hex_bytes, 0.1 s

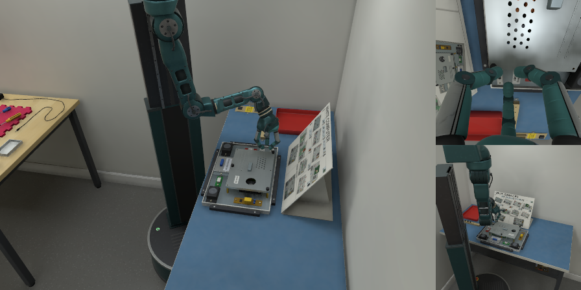R 171 948 1199, 0 100 -1, -77 0 64, 22, tips 0 -19 152, 17 10 152, -17 10 152. Base. Camera 1043, -3 62 79, 100 5 0

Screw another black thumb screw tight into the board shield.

6D389681E8057FD6B8D8D800800800800800800800800800800800800
